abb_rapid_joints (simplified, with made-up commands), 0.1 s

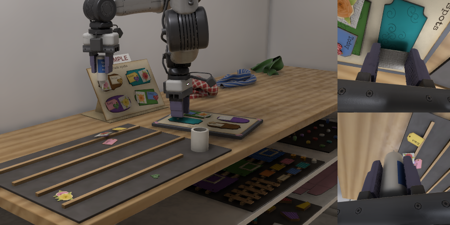R joints 37 -6 -83 74 37 -86 -35, 351 146 183, 0 0 -100, -92 -39 0, 31. L joints -9 1 -50 82 -4 -77 64, 188 -24 41, -4 0 -100, -23 97 1, 41. Torso joints 739. Base. Camera -656 1204 441, 57 -78 -26, -81 -59 0
T_ROB_R: MoveAbsJ [37.5,-5.9,-83.3,73.7,36.6,-85.7,-34.6], v10, fine, tool0;
T_ROB_R: g_MoveTo 31.1;
T_ROB_L: MoveAbsJ [-8.5,1.3,-50.0,82.2,-4.0,-77.3,64.0], v10, fine, tool0;
T_ROB_L: g_MoveTo 41.3;
Set_torso [739.1];
Set_base [0.0,0.0,0.0];

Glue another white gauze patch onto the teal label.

T_ROB_R: g_MoveTo 28.0;
T_ROB_L: MoveAbsJ [-8.6,0.3,-48.9,79.8,-4.5,-75.4,66.0], v100, fine, tool0;
T_ROB_L: g_MoveTo 38.5;
Set_base [0.0,0.2,0.0];
